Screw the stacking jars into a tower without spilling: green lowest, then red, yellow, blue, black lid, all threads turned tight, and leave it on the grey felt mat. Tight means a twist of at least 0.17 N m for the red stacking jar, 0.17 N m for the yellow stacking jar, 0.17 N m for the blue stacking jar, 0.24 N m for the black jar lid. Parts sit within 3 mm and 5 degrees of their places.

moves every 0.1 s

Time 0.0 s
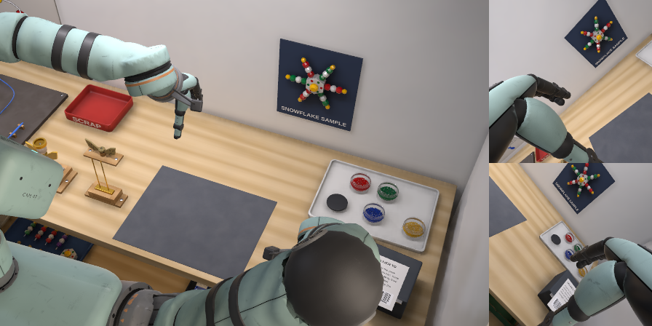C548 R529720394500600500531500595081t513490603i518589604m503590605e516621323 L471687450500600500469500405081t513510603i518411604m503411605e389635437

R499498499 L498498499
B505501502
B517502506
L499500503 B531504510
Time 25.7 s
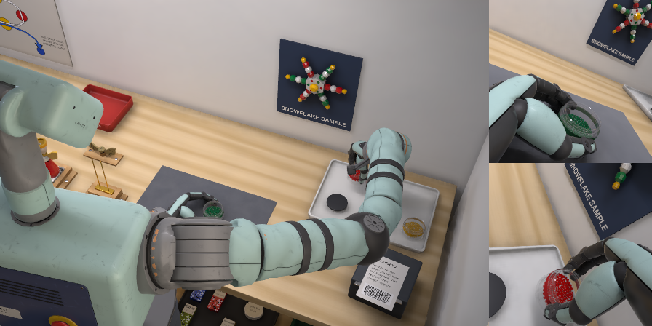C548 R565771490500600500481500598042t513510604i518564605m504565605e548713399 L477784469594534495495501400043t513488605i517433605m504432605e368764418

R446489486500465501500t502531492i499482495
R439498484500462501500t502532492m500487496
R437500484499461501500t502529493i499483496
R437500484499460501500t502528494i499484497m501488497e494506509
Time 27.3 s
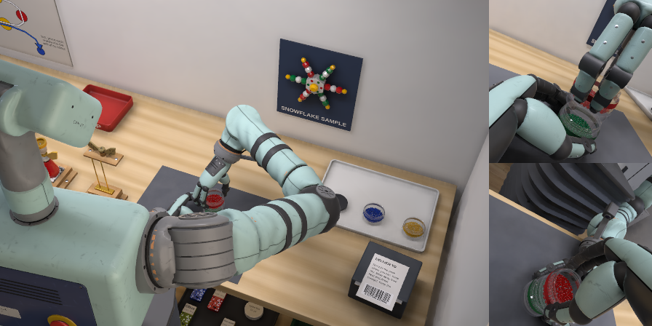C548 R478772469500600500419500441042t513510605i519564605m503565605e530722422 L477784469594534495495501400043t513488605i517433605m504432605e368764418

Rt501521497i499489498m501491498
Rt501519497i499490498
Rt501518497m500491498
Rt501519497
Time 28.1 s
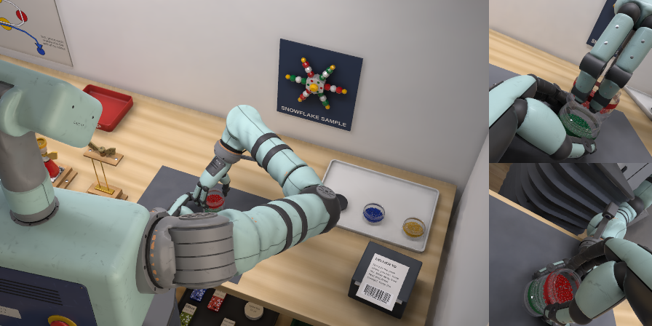C548 R479772469500600500419500441042t513510605i518564605m504565605e530722422 L477784469594534495495501400043t513488605i517433605m504432605e368764418

hold
hold
Rt501525495i499486497
R497499498
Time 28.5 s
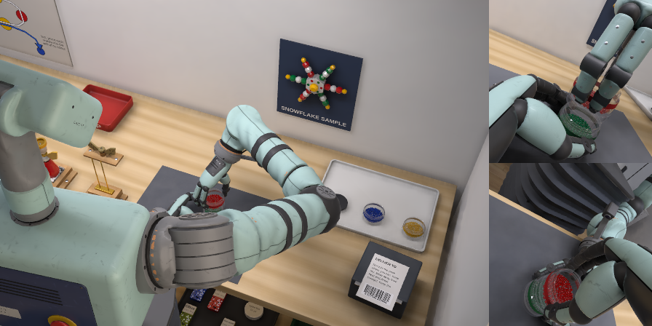C548 R478772469500600500419500441042t513510605i518564605m504565605e530722422 L477784469594534495495501400043t513488605i517433605m504432605e368764418

R496500496
R497501497
R499503499
R499505499
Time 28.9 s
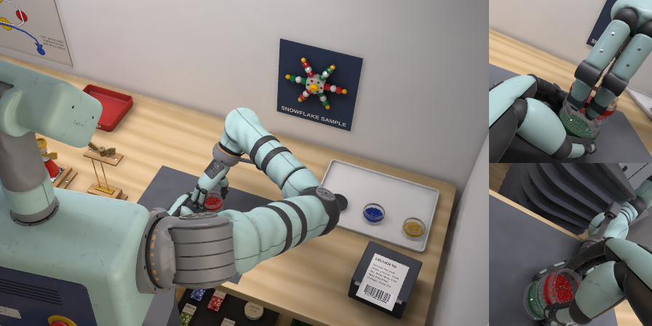C548 R478773468500600500419500441042t513510605i518564605m504565605e530723422 L477784469594534495495501400043t513488605i517433605m504432605e368764418

R499506499500503500500
R499503500500516499500
R498500500500531500500
R498500500500545500500t502528494i499485497m500489497
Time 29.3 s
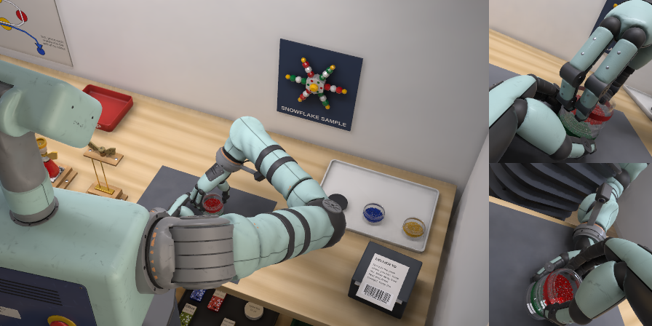C548 R477775468500600500404500471042t513509605i518564605m504565605e532726417 L477784469594534495494501400043t513488605i517433605m504432605e368764418

R498500500500554500500t502532492i499483496m500488496
R498501501500557500500t502535490i499480495m500486496e515511460
R499501501501559500500
R499500501501559500500t502534491i500481495m500487496e503516467
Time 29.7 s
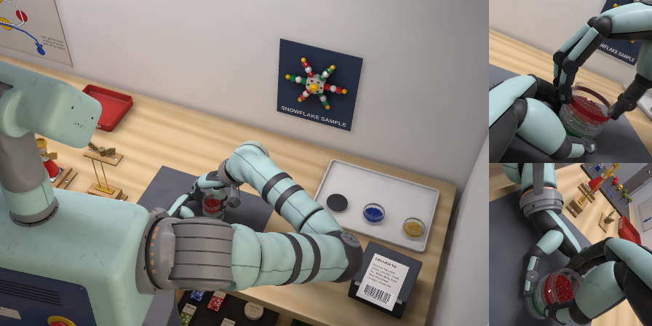C548 R477775469501600499411501545042t513510604i517564605m503565605e539729401 L477784469594534495494501400043t513488605i517433605m504432605e368763418

R499500501501558501500t502532492i500482496
R499501502501558500500t501528494i499484497m500488497e480533480
R499501502501559500500t501524495i499486497m501489497
R500500502501559500500t501522496i499488498m501490498
